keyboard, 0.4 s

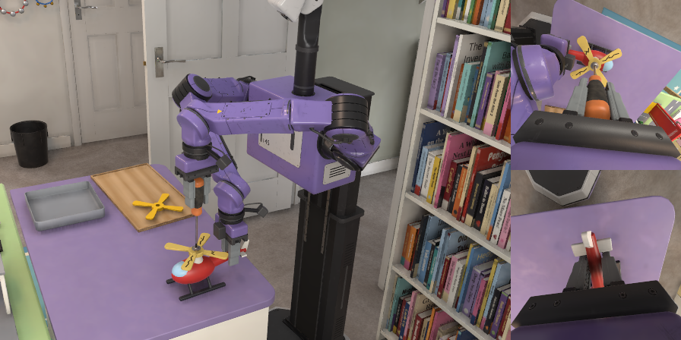R -30 887 1268, 0 100 1, 53 0 -85, 23. L -115 677 1208, -1 100 0, -78 -1 -63, 30. Base. Camera 939, 2 44 90, 100 -4 0

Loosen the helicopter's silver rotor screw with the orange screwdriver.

R> x10 L> d3 w5 q51 x10
